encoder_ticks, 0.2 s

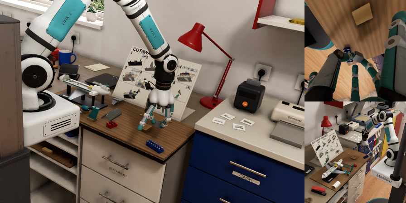R joints 23 26 115 0 38 49, 505 -187 106, 2 -1 -100, 30 -95 1, 28, tips 0 -17 146, 111 -36 131, 14 19 150, -15 21 147, -112 -37 129. Torso joints 620. Base. Camera -449 -786 661, 77 51 -39, 60 -79 13
2310,2345,3353,2052,2478,2607,28,0,-17,146,111,-36,131,14,19,150,-15,21,147,-112,-37,129,620,0,0,2048

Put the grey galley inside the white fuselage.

2252,2287,3408,2058,2450,2616,13,0,-14,145,113,-37,129,12,15,149,-15,22,147,-112,-37,129,620,0,0,2048
